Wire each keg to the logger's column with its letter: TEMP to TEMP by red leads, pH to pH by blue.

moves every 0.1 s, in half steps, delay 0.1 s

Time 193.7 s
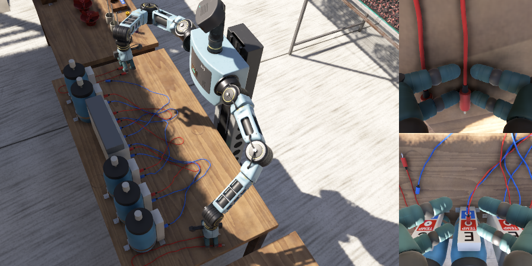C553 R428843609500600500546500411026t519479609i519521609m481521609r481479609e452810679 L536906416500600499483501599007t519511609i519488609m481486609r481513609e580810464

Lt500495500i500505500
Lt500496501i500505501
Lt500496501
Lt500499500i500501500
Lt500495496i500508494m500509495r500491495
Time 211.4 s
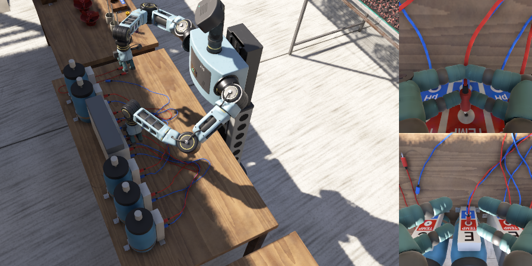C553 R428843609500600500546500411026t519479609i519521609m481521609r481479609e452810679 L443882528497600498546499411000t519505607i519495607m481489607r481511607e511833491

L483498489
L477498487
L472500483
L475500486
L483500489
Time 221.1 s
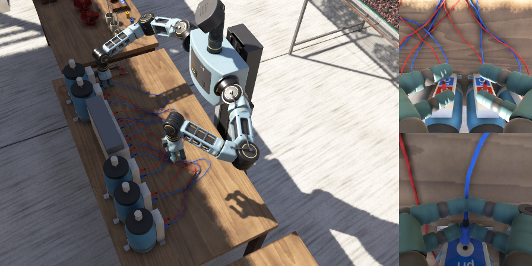C553 R392896626499600499550500413000t519496607i519506608m481511607r481489607e452824672 L495843481500600500546500411026t519521609i519479609m481479609r481521609e566809461

R480498490
R475498486
R472500485
R475500486
R484500492
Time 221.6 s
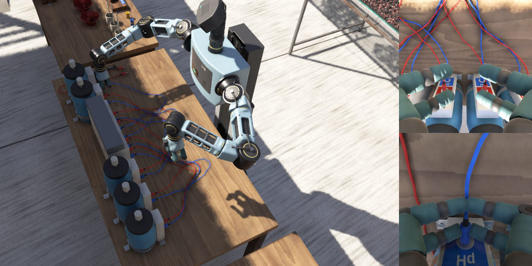C553 R389896625499600499550500414000t519496607i519506608m481511607r481489607e450826669 L495843482500600500546500411026t519521609i519479609m481479609r481521609e565809461

R494500498
R503500503
R505500504
hold
R504500501
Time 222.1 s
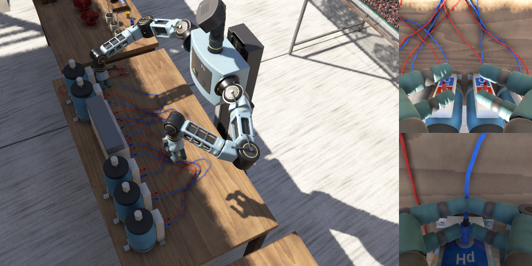C553 R389895625498600499550500414000t519496607i519506608m481511607r481489607e450825670 L495843481500600500546500411026t519521609i519479609m481479609r481521609e565809461

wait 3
R500500500t500510491i500484484m500483485r500517485
R498500499t500500497i500495494m500492494r500508494
R500500500t500488501i500509500m500505500r500495500
Rt500484502i500515502m500510502r500491502
Rt500484503i500517503m500510502r500490502
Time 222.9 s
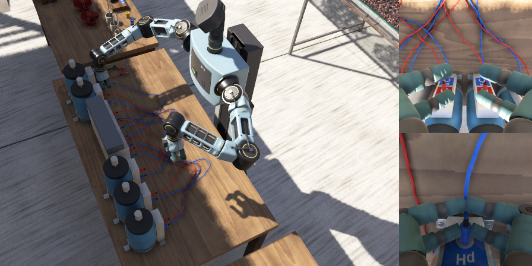C553 R389895625498600499550500413003t519490607i519509607m481513607r481487607e450825670 L495843481500600500546500411026t519521609i519479609m481479609r481521609e566809461

R504494501t500491502i500512502m500509502r500491502
R514470508t500497500i500505500m500503500r500496500
R527446514i500501500r500499500
R539440526500492500500i500499500m500499500r500501500
R548450536500478500500t500501500
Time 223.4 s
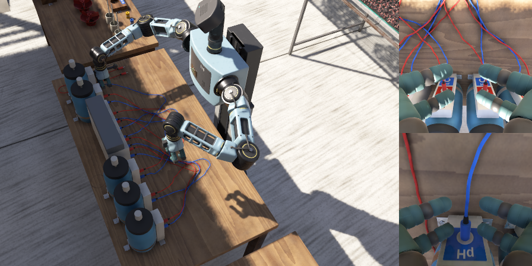C553 R391891626498600499550500414028t519478609i519522609m481522609r481478609e452822675 L495843481500600500546500411026t519521609i519479609m481479609r481521609e566809461

R544470541500452500500
R536484540501426498500
R526496538501402498500
R521500536501388498500
R516504536501380498500
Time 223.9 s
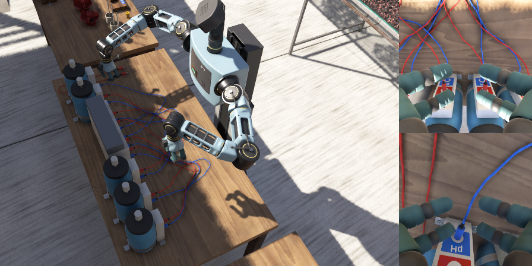C553 R398886634499600498582500442026t519479609i519521609m481521609r481479609e457815683 L495843481500600500546500411026t519521609i519479609m481479609r481521609e566809461

R515504534500376500500
R515504534502374501500
R513504533502372501500
R511506532502372501500
R511506532500374500500
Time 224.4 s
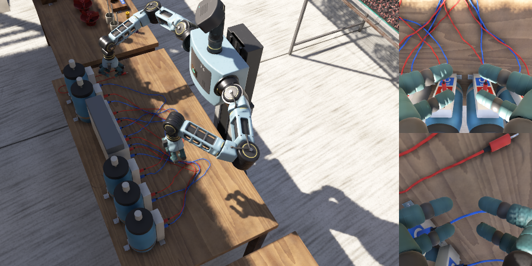C553 R401887640500600499597500525026t519479609i519521609m481521609r481479609e460812686 L495843481500600500546500411026t519521609i519479609m481479609r481521609e566809461

R511506532500374500500
R511506532500374500500
R511508532501374503500
R511508532501374503500
R511510534499374502500
